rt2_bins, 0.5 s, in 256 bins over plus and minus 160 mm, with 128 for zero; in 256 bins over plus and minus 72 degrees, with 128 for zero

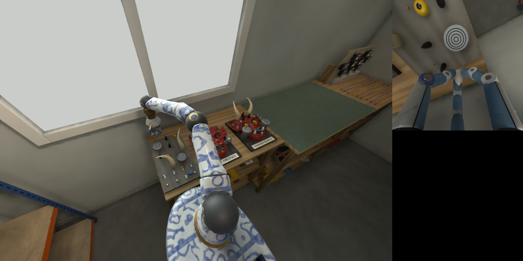R 669 48 956, 1 0 -100, 87 49 1, 12, tips 0 -12 146, 13 8 146, -12 7 146. Base. Camera 10 112 1613, 60 -34 -72, -49 -87 0

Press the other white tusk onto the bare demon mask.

0 76 65 172 129 128 118 255 128 128 128 128 128 128 128 128 128 128 128 128
